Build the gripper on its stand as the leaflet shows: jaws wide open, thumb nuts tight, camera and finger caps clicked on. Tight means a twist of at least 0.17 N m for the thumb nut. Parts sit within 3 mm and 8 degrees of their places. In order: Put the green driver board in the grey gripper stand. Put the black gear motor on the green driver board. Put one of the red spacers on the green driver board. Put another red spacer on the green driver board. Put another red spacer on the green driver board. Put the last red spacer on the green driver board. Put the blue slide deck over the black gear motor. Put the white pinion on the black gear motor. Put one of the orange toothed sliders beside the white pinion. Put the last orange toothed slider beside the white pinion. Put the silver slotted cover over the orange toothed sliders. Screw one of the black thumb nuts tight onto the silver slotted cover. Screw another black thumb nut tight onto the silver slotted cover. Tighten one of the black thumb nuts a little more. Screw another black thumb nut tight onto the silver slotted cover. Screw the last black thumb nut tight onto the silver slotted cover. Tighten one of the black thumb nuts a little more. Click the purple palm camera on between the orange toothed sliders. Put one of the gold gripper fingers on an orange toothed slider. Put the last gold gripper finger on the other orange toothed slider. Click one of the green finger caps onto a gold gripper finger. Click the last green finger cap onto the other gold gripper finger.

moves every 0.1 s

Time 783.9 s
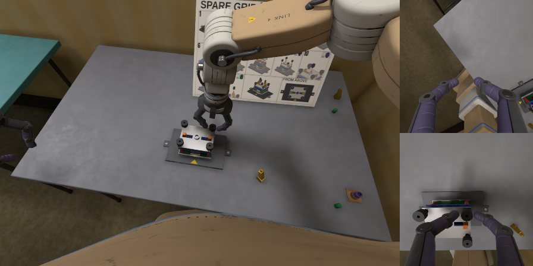C561 R508629329500600500597500478028t500478646i500522647e553532311 L393601296500600500567500574029t500523646i500478646e364515255 E495560

hold
R501493499t500498500i500502500
R501483498
R500477490500499500500i500501500
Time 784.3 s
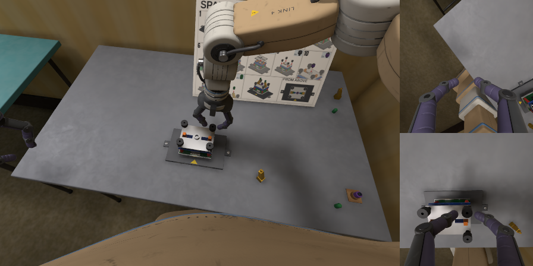C561 R508624329499600501597501478031t500476646i500523647e553531311 L393601296500600500567500574029t500523646i500478646e364515255 E495560

R498479477500497499500
R495485466500497500500
R495492463500497500500
R496499470499498500500
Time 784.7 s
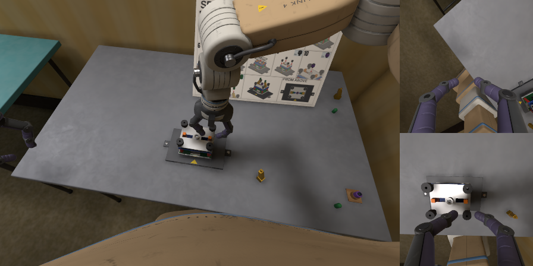C560 R506620316499600501598501482031t500476646i500523647e554526311 L393601296500600500567500574029t500523646i500478646e364515255 E495560

R498505480499498499500
R500507489
hold
R501500498
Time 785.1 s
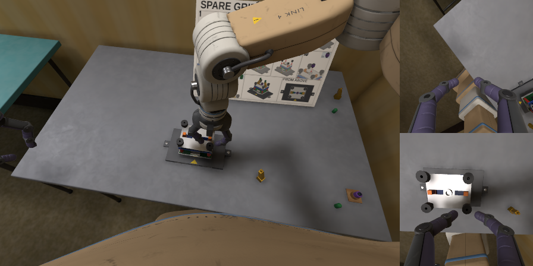C560 R505622312500600500599500483031t500476646i500523647e553528311 L393601296500600500567500574029t500523646i500478646e364515255 E495560

hold
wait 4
R501507499
R501514499t500504500i500495500
R501515499500500501500
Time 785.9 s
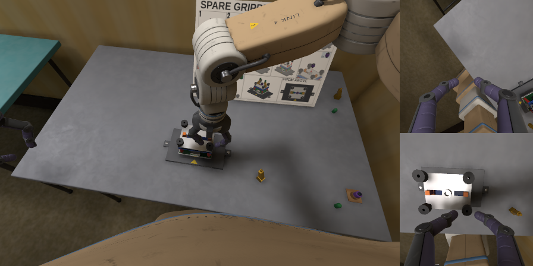C560 R505625312501600500599499483030t500477646i500523647e552530311 L393601296500600500567500574029t500523646i500478646e364515255 E495560

R501511499t500504500i500495500
R502506499t500504500i500495500
R501501499500501500500t500504500i500500499
Rt500504501i500501500
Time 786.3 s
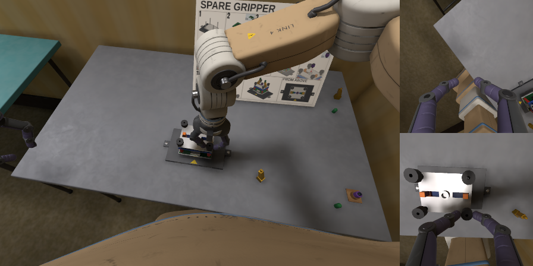C560 R505628312500600500598500483020t500482646i500518647e552533311 L393601296500600500567500574029t500523646i500478646e364515255 E495560

Rt500504500
Rt500505500
Rt500505498i500490497
R502499499500501500500t500512494i500479491
R502499499500507500500t500521489i500467483
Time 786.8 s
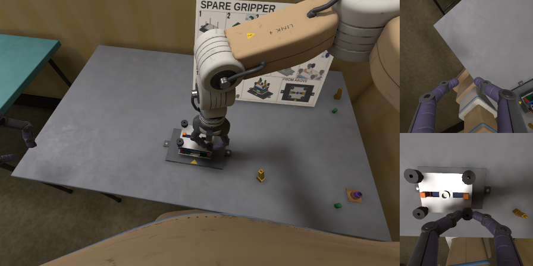C560 R505628312500600500598500481016t500485646i500518646e552533311 L393601296500600500567500574029t500523646i500478646e364515255 E495560

R501499499500514500500t500527485i500461477
R501498499501518500500
R501498499501518500500t500527485
R501498499500511500500
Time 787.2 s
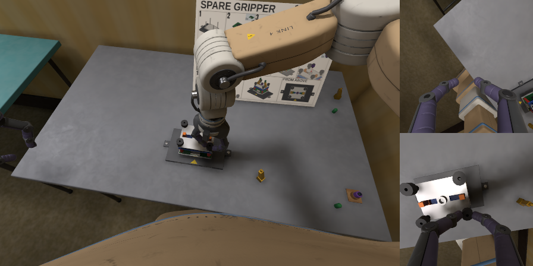C561 R505628312500600500591500459015t500486645i500517646e553534311 L393601296500600500567500574029t500523646i500478646e364515255 E495560

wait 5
R501497499
hold
hold
R501497499500506500500
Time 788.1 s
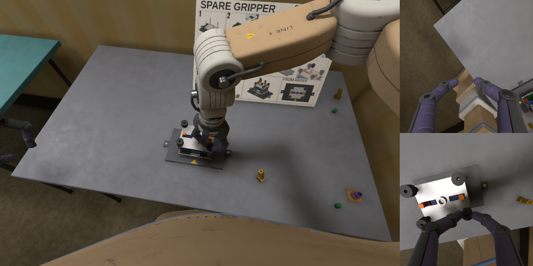C561 R505628312500600500590500457015t500486645i500517646e552534311 L393601296500600500567500574029t500523646i500478646e364515255 E495560

R501497498500511500500
R501497498500509501500
hold
hold
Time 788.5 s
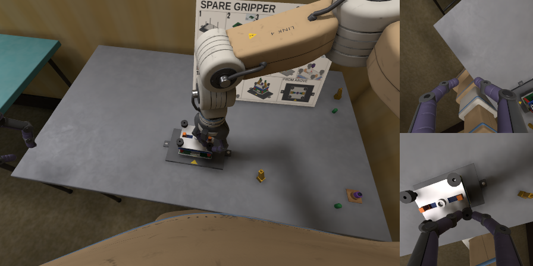C561 R505628312500600500586500449015t500486645i500517646e553535311 L393601296500600500567500574029t500523646i500478646e364515255 E495560

R501497498500504500500
R501497498500508500500
hold
R501497498500503500500
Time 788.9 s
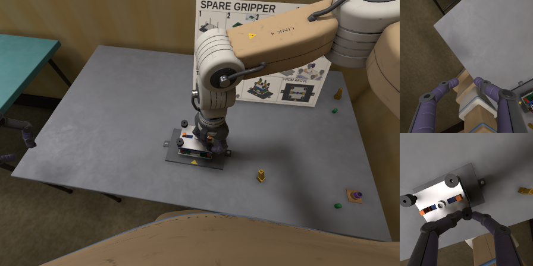C561 R505628312500600500582500443015t500486645i500517646e553535311 L393601296500600500567500574029t500523646i500478646e364515255 E495560

hold
hold
R501497498500506500500e497497500
R501497498500512500500e497493499
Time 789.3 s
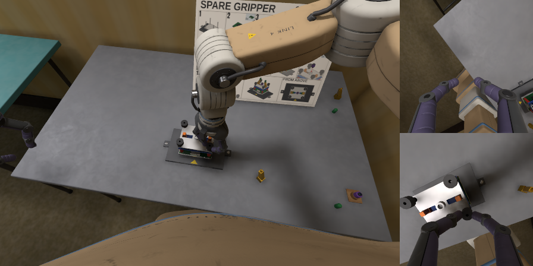C561 R505628312500600500579500439015t500486645i500517646e553535311 L393601296500600500567500574029t500523646i500478646e364515255 E495560

R500497498500515500500
R501497498500515500500e498496499
hold
R501497498500504500500
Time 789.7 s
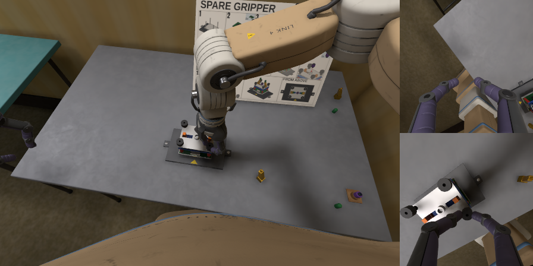C561 R505628312500600500569500428015t500486645i500517646e552533311 L393601296500600500567500574029t500523646i500478646e364515255 E495560

hold
hold
R500497498500493500500
R500497497500486500500
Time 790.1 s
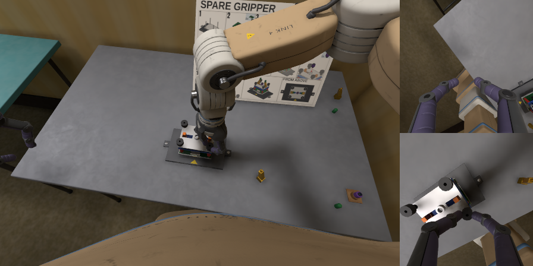C561 R505628312500600500573500432015t500486645i500517646e552533311 L393601296500600500567500574029t500523646i500478646e364515255 E495560

R501497497500483500500
R501497498500484500500
R501497498500489500500
hold
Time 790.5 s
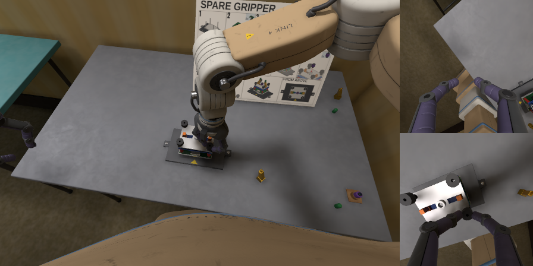C561 R505628312500600501584500446015t500486645i500517646e552532310 L393601296500600500567500574029t500523646i500478646e364515255 E495560

hold
R501497498500506501500
R501497498500513501500
R500497498499517500500
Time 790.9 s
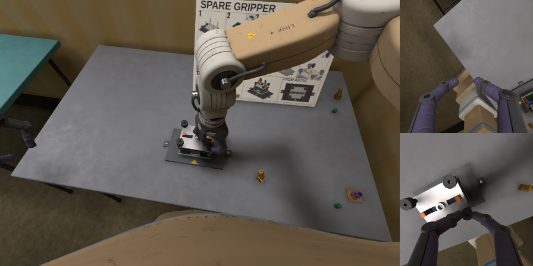C561 R505628312500600500577501436015t500486645i500517646e552533311 L393601296500600500567500574029t500523646i500478646e364515255 E495560

R500497498499517500500
R500497497500511500500
hold
hold
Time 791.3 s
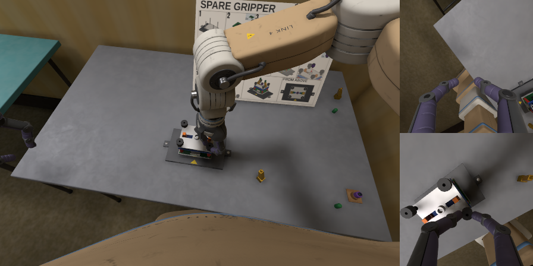C561 R505628312500600500569500427015t500486645i500517646e552534311 L393601296500600500567500574029t500523646i500478646e364515255 E495560

R501499499500500500500
hold
hold
hold
R501499499500500500500
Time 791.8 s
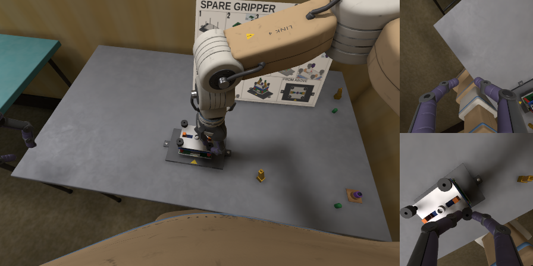C561 R505628312500600500569500428015t500486645i500517646e552534311 L393601296500600500567500574029t500523646i500478646e364515255 E495560

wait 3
Rt500526486i500464480
Rt500513494i500481492
Rt500499500i500500501
Rt500498500i500502500
Rt500496500i500504500
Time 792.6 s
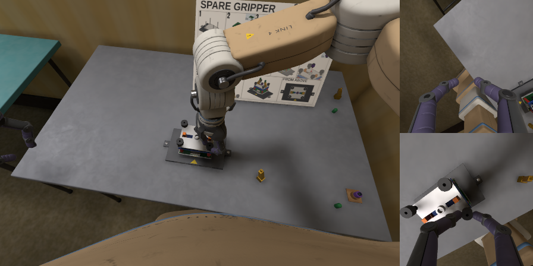C560 R505628312500600500569500428019t500484646i500519647e552534311 L393601296500600500567500574029t500523646i500478646e364515255 E495560

hold
hold
Rt500497500i500501500
Rt500497500
Rt500497500
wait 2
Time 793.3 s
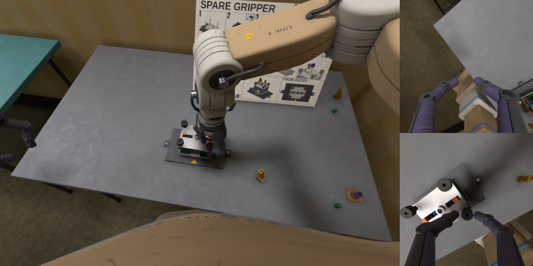C560 R505628312500600500569500428028t500478646i500522646e552534311 L393601296500600500567500574029t500523646i500478646e364515255 E495560

R502496499
R503484498500502501500
R508473495t500498500i500502500e509479500
R526480491500503500500
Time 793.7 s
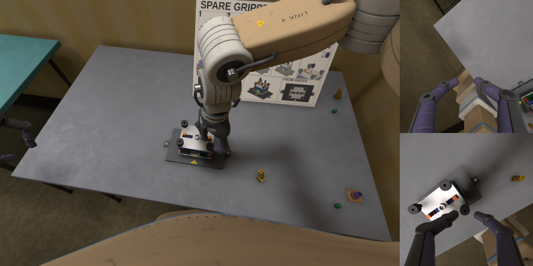C561 R507622311499600501568501426030t500476646i500523646e555530311 L393602296500600500567500574029t500523646i500478646e364515255 E495560

R543494487500503500500
R554504485499504500500
R556507485499504500500
R556508484499504499500
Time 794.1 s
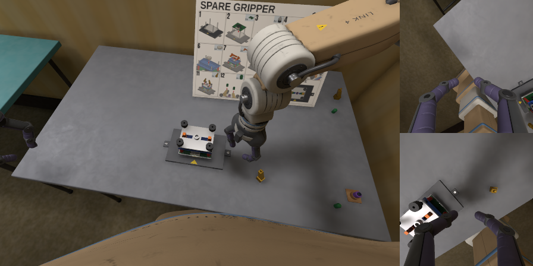C561 R529624306499600500563501423032t500476646i500524646e573529312 L393602296500600500568500574029t500523646i500478646e363515255 E495560

R554508484500504499500
R554508484500504499500e550503490
R556508484499504500500e551504484
R557507485499504500500
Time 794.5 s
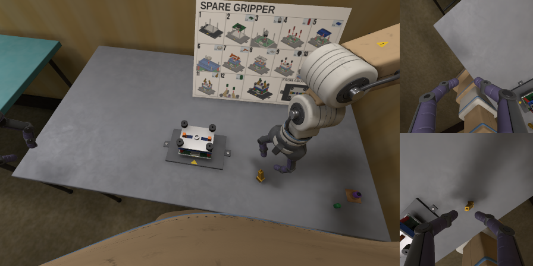C560 R551628299499600500559500419032t500476646i500524646e594532308 L393602296500600500567500574029t500523646i500478646e363516255 E495560

R555507485500504500500
R556508484500504499500
R554508484500504499500
R555508484500504500500
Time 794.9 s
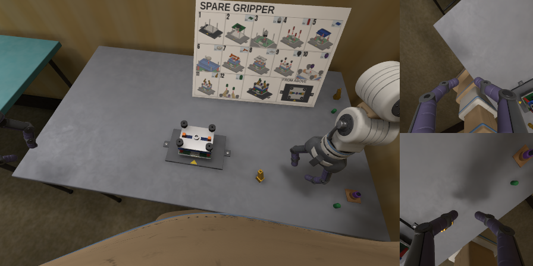C560 R574632293499600500554500416032t500476646i500524646e617535293 L393602296500600500567500574029t500523646i500478646e363516255 E495560

R555508484500504500500
R555508485500504500500
R554507485500504499500
R555507484500504499500
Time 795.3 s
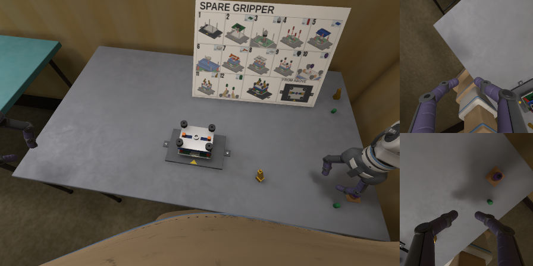C560 R596635287499600500549500413032t500476646i500524646e635538268 L393602296500600500567500574029t500523646i500478646e363516256 E495560

R554508484500504499500
R551508485500504499500e511507447
R545507488500503500500
R532509491
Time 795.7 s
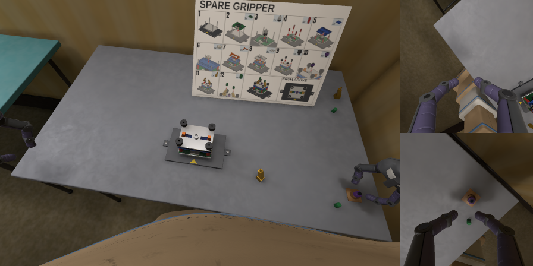C560 R616638282499600500544500410032t500476646i500524646e640539245 L393601296500600500567500574029t500523646i500478646e363515256 E495560

R518511495501501499500
R507508497
hold
hold
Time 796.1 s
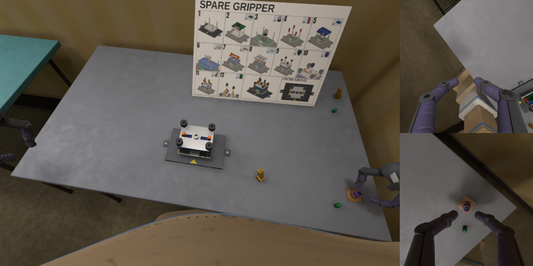C560 R619641281500600500544500410032t500476646i500524646e640539243 L393601296500600500567500574029t500523646i500478646e363515256 E495560

hold
R500499499
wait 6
R498499500
hold
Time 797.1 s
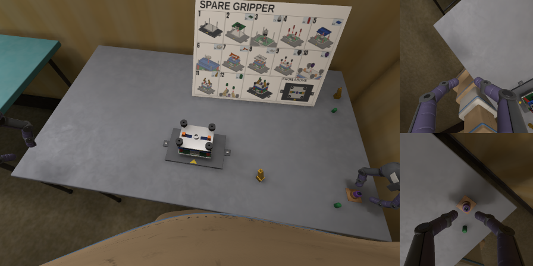C560 R619641281500600500544500410032t500476646i500524646e640539243 L393601296500600500567500574029t500523646i500478646e363515256 E495560

hold
hold
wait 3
R500505499
R500512498
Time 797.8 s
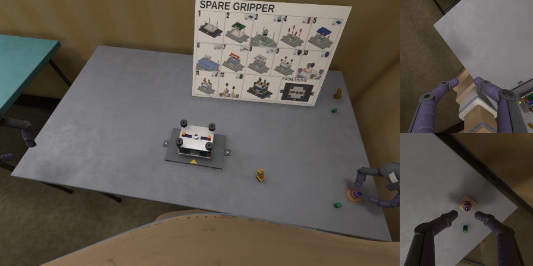C560 R619642282500600500544500410032t500476646i500524646e640539244 L393601296500600500567500574029t500523646i500478646e363515256 E495560

R500515498
R500513499
R500510499500500500500
R500506499
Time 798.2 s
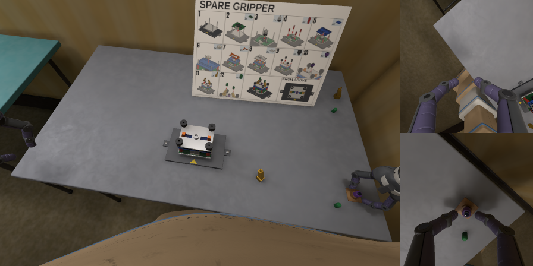C560 R619648281500600500544500410032t500476646i500524646e640540248 L393601296500600500567500574029t500523646i500478646e363515256 E495560

hold
hold
hold
Rt500504500i500496500
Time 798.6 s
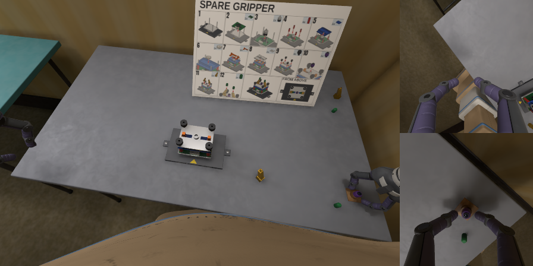C560 R619649281500600500544500410032t500476646i500524646e640540248 L393601296500600500567500574029t500523646i500478646e363515256 E495560

hold
Rt500504500i500496500
Rt500504500i500496500
Rt500504500i500496500
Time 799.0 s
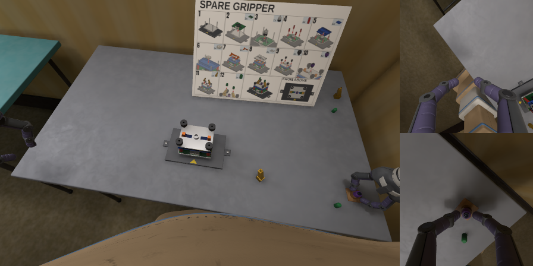C560 R619649281500600500544500410021t500481646i500519646e640540248 L393601296500600500567500574029t500523646i500478646e363515256 E495560

Rt500504500i500496500
Rt500504500i500496500
Rt500504500i500496500
Rt500501499i500497499
Rt500506497i500490496
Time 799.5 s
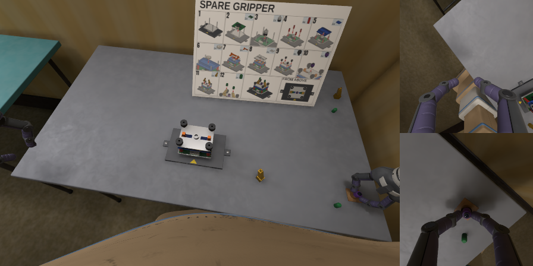C560 R619649281500600500544500410015t500485646i500516647e640540248 L393601296500600500567500574029t500523646i500478646e363515256 E495560

Rt500511495i500483492
Rt500513495i500481492
hold
Ri500481492
Rt500513495
hold
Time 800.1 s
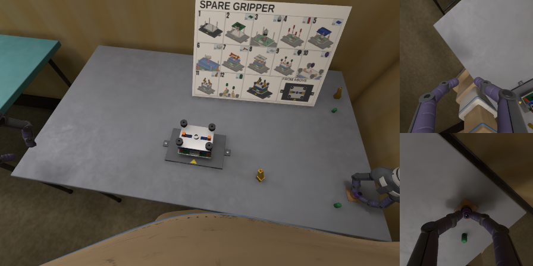C560 R619649281500600500544500410012t500486645i500514646e640540248 L393601296500600500567500574029t500523646i500478646e363515256 E495560

Rt500513494i500480491
R499497499
R497487500
R492476502
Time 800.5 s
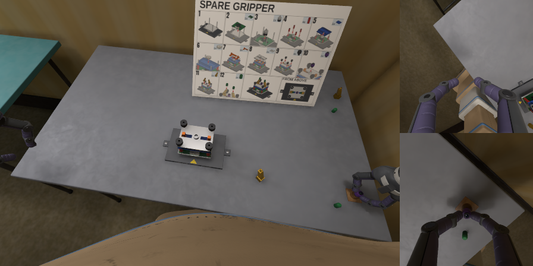C560 R618646281500600500544500410012t500486645i500514646e640540247 L393601296500600500567500574029t500523646i500478646e363515255 E495560

R476475507500501500500
R460481512
R450486516499501500500
R447487516499501500500
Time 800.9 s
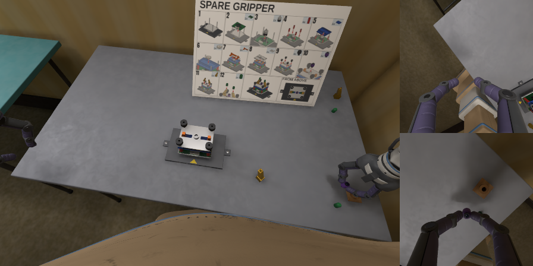C560 R602638287500600500543500410012t500486645i500514646e638539257 L393601297500600500567500574029t500523646i500478646e363515256 E495560

R448488515500501500500
R448488515500502500500
R448489515
R448489516
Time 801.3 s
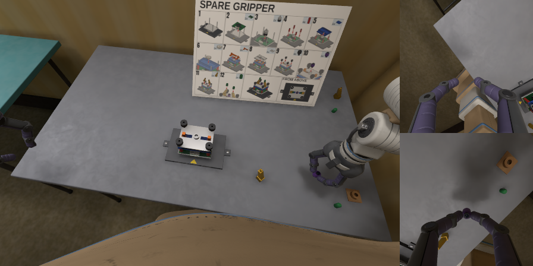C560 R580634293500600500541500409012t500486645i500514646e628539281 L393601296500600500567500574029t500523646i500478646e363515255 E495560

R448488515500501501500e455493551
R448488515500502501500e452490546
R449488515
R449489515500501500500
